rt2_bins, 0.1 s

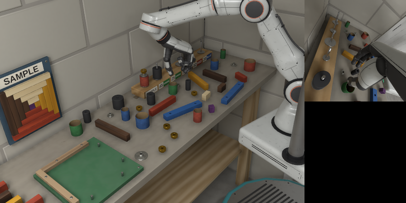R 559 198 97, 1 1 -100, -17 -98 -1, 47, tips 21 32 177, 34 100 178, 9 101 178, -14 57 94, -30 56 85. Base. Camera -556 1070 832, 71 -46 -54, -57 -82 -5

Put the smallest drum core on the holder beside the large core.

0 122 124 126 127 128 115 167 128 128 128 128 128 128 128 128 128 128 128 128 128 128 128 128 128 128
